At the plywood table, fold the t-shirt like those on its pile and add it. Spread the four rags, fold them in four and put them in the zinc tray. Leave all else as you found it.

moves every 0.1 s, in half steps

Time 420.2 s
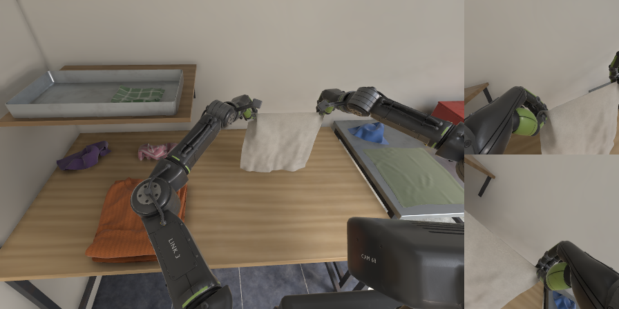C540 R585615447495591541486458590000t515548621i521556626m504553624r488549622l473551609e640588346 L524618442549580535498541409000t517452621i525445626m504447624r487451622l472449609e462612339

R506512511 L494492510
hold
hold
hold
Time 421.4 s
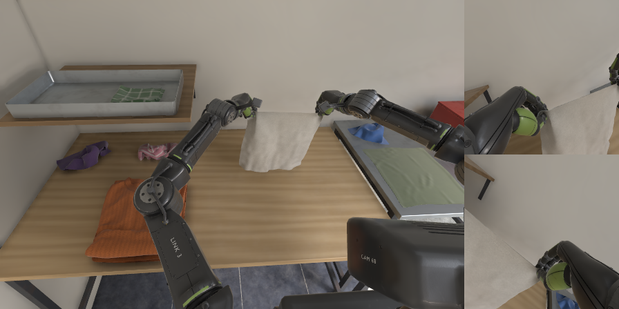C540 R585616448493590542486457589000t515548621i521556626m504553624r488549622l473551609e641590347 L524617443548580536498542409000t517452621i525445626m504447624r487451622l472449609e463612339

hold
hold
hold
hold
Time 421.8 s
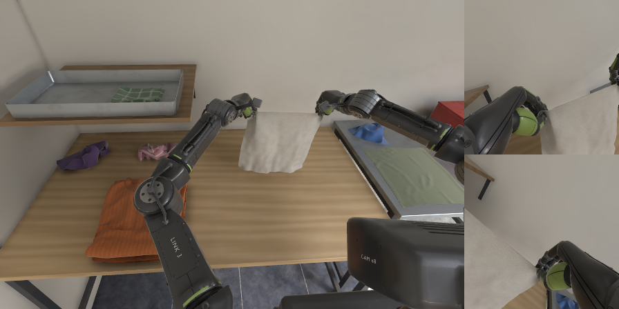C540 R585616448493590542486457589000t515548621i521556626m504553624r488549622l473551609e641590347 L524617443548580536498542409000t517452621i525445626m504447624r487451622l472449609e463612339

hold
R503510497 L498510496500498503500
R501524496e499504501 L500524494500498506500
R501540487e508508500 L502538486500498506500
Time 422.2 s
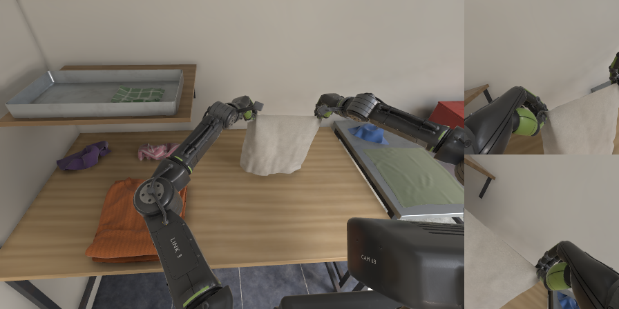C540 R584620448493590542487457589000t515548621i521556626m504553624r488549622l473551609e641590347 L524621443546581537497542410000t517452621i525445626m504447624r487451622l472449609e463612339

R501546477e518512498 L504548477499496507500
R503544463500498500500e528510493 L503546463500498508500
R506540454500496500500e532508488 L504540453500500508500
R505536449499496499500 L505538449499500507500
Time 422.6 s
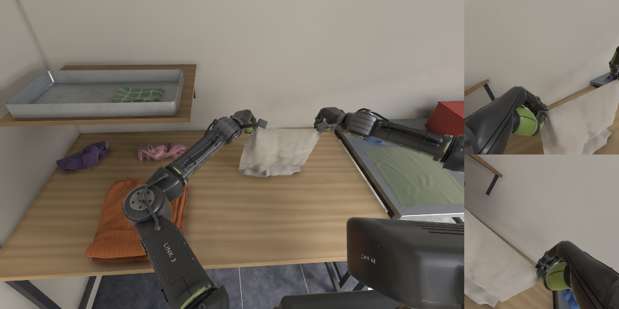C540 R585630440492590542485457589000t515548621i521556626m504553624r488549622l473551609e647592345 L525631435541583538496543410000t517452621i525445626m504447624r487451622l472449609e457615336

R504536450499496499500 L504538450499500507500
R504538453499496499500 L503538452498502509500e476508482
R504540453497496500500 L506538452496502507500e481508486
R504538453497496500500 L506536452498500506500e481508483
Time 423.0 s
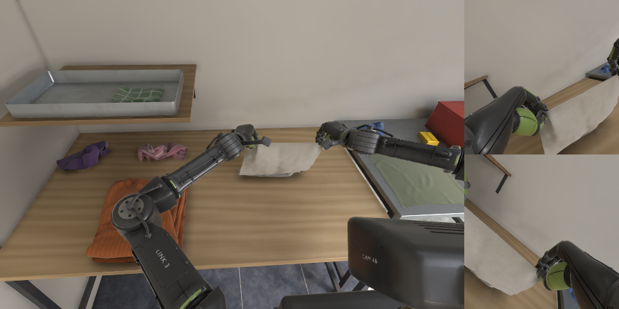C540 R586638430491591541482458589000t515548621i521556626m504553624r488549622l473551609e654595342 L525639425536586536494541409000t517452621i525445626m504447624r487451622l472449609e452618332

R503538452497496500500 L506538452499500507500e481510483
R503538449496496499500 L506540452498502509500e482514484
R503532452499496499500 L504532453499502507500e485514487
R504542453497496500500 L504542453496502507500
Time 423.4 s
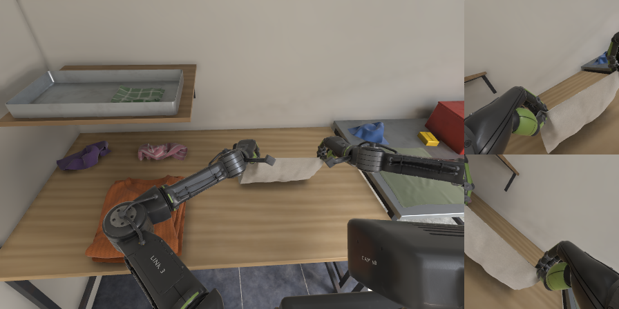C540 R586647420491592539479460589000t515548621i521556626m504553624r488549622l473551609e660598339 L526648415531588536491540409000t517452621i525445626m504447624r487451622l472449609e448621328

R503540454497496500500 L504538453499502507500
R503538454499496499500 L504540453499502507500
R502538453499494499500e518516492 L504540453499502507500
R503540452497494500500e516514491 L504540453499502507500
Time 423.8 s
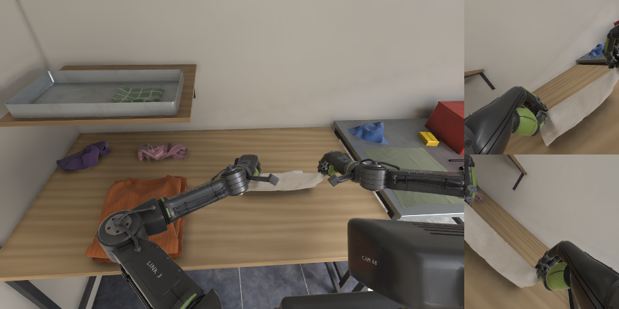C540 R587656411490592538476461589000t515548621i521556626m504553624r488549622l473551609e664603337 L527657405527590535488539409000t517452621i525445626m504447624r487451622l472449609e445625325

R503540454499496501500 L506540454499502507500
R503542454500496500500 L506542454499500507500
R503540454499494499500 L504540456500500508500
R503542454 L504542456500502508500
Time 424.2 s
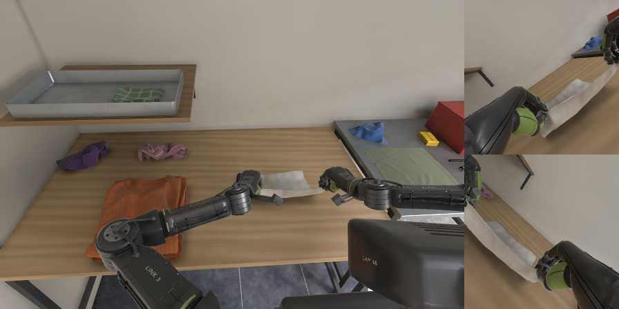C540 R588666401489592537473462588000t515548621i521556626m504553624r488549622l473551609e668608335 L527666396522591535486538409000t517452621i525445626m504447624r487451622l472449609e443629323

R503542457497496500500 L504542456499502507500
R503542457 L504544456499502507500e495514493
R503542457 L504544456499500507500
R502544456e507526498 L505542459499500507500
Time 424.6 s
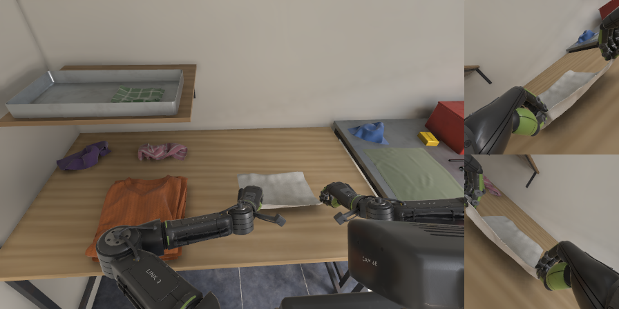C540 R588675392488593536472463588000t515548621i521556626m504553624r488549622l473551609e671614334 L528676387518592534483537409000t517452621i525445626m504447624r487451622l472449609e443633321

R502546459e503530500 L505546459500500506500
R502546462e503532500 L503546460502498507500
R502544462e503530500 L503546460502496507500
R501536469e503526500 L504536469
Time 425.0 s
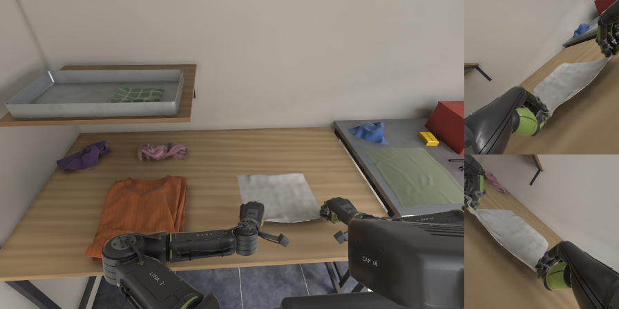C540 R589685384489593536472463588000t515548621i521556626m504553624r488549622l473551609e672621334 L528686379513593536483537409000t517452621i525445626m504447624r487451622l472449609e443640320

R501526477e500518503 L503526479500498503500
R501512487 L501514490
R498502496
hold
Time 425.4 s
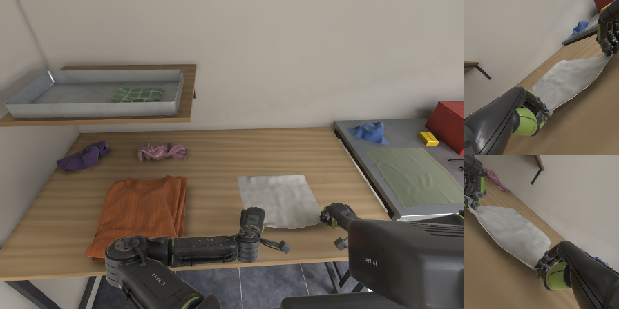C540 R589688382489593536472463588000t515548621i521556626m504553624r488549622l473551609e672623334 L529689377512593536483537409000t517452621i525445626m504447624r487451622l472449609e444642320

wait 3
L499498499
L497498497
hold
R499498499
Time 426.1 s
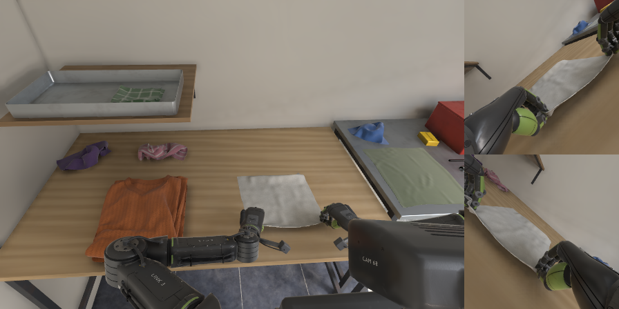C540 R589688382489593535472463588000t515548621i521556626m504553624r488549622l473551609e672623334 L528689377512593536483537409000t517452621i525445626m504447624r487451622l472449609e444642320

hold
hold
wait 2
R501498490 L500496492
R502498483497500500500 L502496483497500500500
